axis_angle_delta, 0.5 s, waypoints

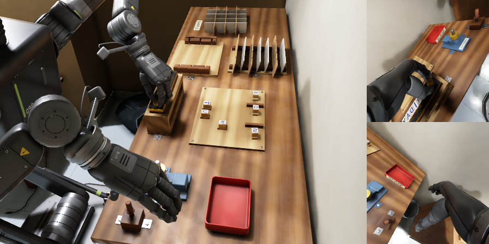R 504 -295 993, 0 0 -100, 100 0 0, 96, tips 15 -12 123, 21 106 124, 4 106 125, -13 107 122, -28 104 102. L 417 100 915, 0 0 -100, -89 46 0, 17, tips 14 -30 124, 23 -62 125, 7 -61 125, -10 -42 56, -22 -41 52. Base. Camera 668 -618 1480, -18 73 -66, 98 19 -6

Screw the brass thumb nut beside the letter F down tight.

right position: 0.0 0.0 0.0; rotation: -0.77 -0.64 -0.06 0.1
left position: 0.0 -0.1 0.0; rotation: 0.00 -0.01 -1.00 42.3; gripper: 0.2; thumb: 0.1 -1.2 -0.4; index: -0.1 0.6 -0.2; middle: 0.0 0.5 -0.2; ring: 0.0 0.0 -0.1; little: 0.1 0.1 0.1
